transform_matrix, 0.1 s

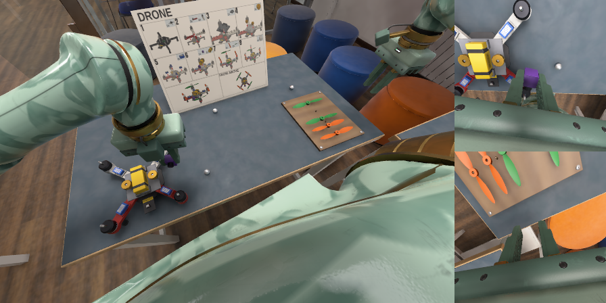R 301 -646 118, -1 0 -100, 94 -34 -1, 27. L 358 9 115, 0 0 -100, -30 -95 0, 21. Base. Head -29 60. Camera 150 -32 435, 44 -24 -87, -48 -88 0
right matrix: 0.341 0.940 -0.005 0.301 0.940 -0.341 0.000 -0.646 -0.002 -0.005 -1.000 0.118; gripper: 0.027
left matrix: 0.954 -0.299 0.002 0.358 -0.299 -0.954 -0.003 0.009 0.003 0.002 -1.000 0.115; gripper: 0.021
base: 0.000 0.000 0.000
head: -0.498 1.050

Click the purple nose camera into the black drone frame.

right matrix: 0.341 0.940 -0.005 0.301 0.940 -0.341 -0.001 -0.646 -0.002 -0.004 -1.000 0.118
left matrix: 0.954 -0.299 0.002 0.358 -0.299 -0.954 -0.003 0.010 0.003 0.002 -1.000 0.115; gripper: 0.010
base: -0.017 0.009 0.105
head: -0.496 1.049
